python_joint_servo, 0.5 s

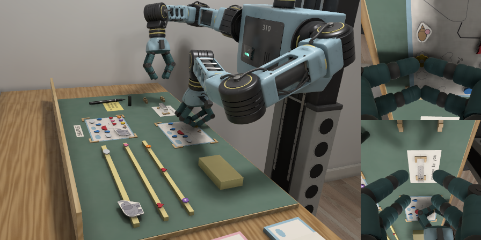R joints 104 92 -99 133 -76 84 41, 337 -278 132, -1 26 -97, -100 0 0, 28, tips 19 -22 131, 19 22 131, -19 22 131, -19 -22 131. L joints 67 10 -90 113 -113 91 103, 288 -66 14, 0 -8 -100, 100 2 0, 4, tips 19 11 110, 19 -9 109, -19 -7 108, -19 7 108. Torso joints 635. Base. Camera 737 875 451, -36 -85 -37, -93 37 5
right.servo_j([1.822, 1.608, -1.736, 2.321, -1.320, 1.471, 0.708])
right.gripper.move(0.028)
right.move_thumb(0.019, -0.022, 0.131)
right.move_index(0.019, 0.022, 0.131)
right.move_middle(-0.019, 0.022, 0.131)
right.move_ring(-0.019, -0.022, 0.131)
left.servo_j([1.172, 0.176, -1.565, 1.976, -1.978, 1.580, 1.803])
left.gripper.move(0.004)
left.move_thumb(0.019, 0.011, 0.110)
left.move_index(0.019, -0.009, 0.109)
left.move_middle(-0.019, -0.007, 0.108)
left.move_ring(-0.019, 0.007, 0.108)
torso.move(0.635)
base.move(0.000, 0.000, 0.000)

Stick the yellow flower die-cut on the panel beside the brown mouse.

right.servo_j([1.822, 1.606, -1.736, 2.319, -1.320, 1.471, 0.708])
right.move_thumb(0.019, -0.023, 0.132)
left.servo_j([1.166, 0.178, -1.575, 1.968, -1.988, 1.570, 1.799])
left.gripper.move(0.000)
left.move_thumb(0.019, 0.008, 0.107)
left.move_index(0.019, -0.005, 0.107)
left.move_middle(-0.019, -0.005, 0.106)
left.move_ring(-0.019, 0.005, 0.106)
